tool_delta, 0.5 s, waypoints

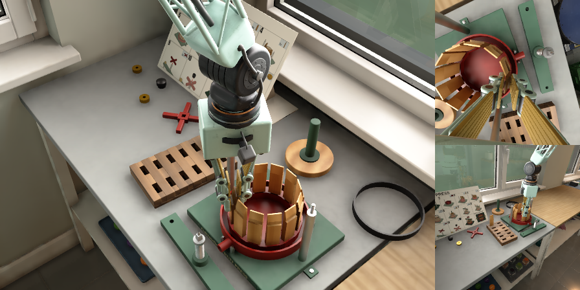R 26 790 637, 1 100 0, -99 1 -14, 14. Base. Camera 906, -1 71 71, 100 1 0

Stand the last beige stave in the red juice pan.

R500500480500500500503 B500500500
